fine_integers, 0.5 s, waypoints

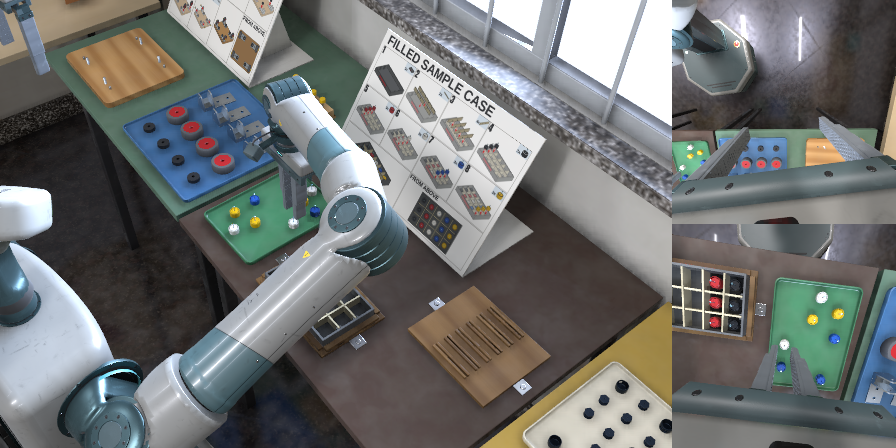R 579 -4 56, -1 0 -100, 14 99 0, 24. L 353 506 275, 0 0 -100, 0 100 0, 128. Base. Camera -54 -776 1093, 47 49 -74, 71 -70 -1
57903,-401,5634,-2208,-31262,39,2359,35301,50555,27476,3,-31381,45,12800,0,0,0

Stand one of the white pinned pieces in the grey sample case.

57874,-412,3619,-2210,-31358,-32,2280,35199,50451,27589,4,-31400,25,12800,-4,4,5
